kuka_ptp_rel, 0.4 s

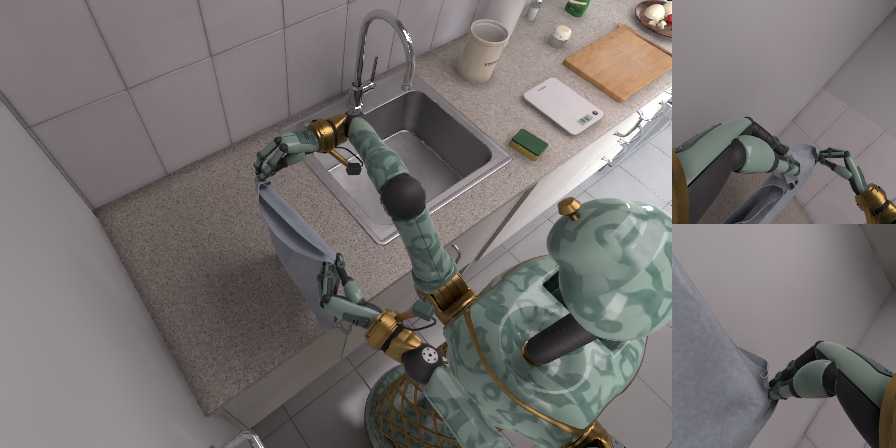R joints 167 26 -104 85 -71 103 74, 251 -521 1256, 82 -9 -56, 56 -7 83, 0, tips 13 33 106, 19 42 106, 3 40 106. L joints 129 -12 89 85 25 16 15, 254 -301 1266, -44 -90 -2, -90 44 1, 0, tips 14 -34 106, 17 -46 107, 4 -42 107. Torso joints 685. Camera 453 -81 1867, -35 -39 -85, -80 60 5

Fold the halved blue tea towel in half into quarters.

R: PTP_REL {A1 0.22, A2 -0.04, A3 -0.11, A4 0.16, A5 -0.07, A6 0.18, A7 -0.07}
R: GRIP(0.4)
L: PTP_REL {A1 0.23, A2 0.06, A3 0.10, A4 0.23, A5 0.11, A6 0.19, A7 0.06}
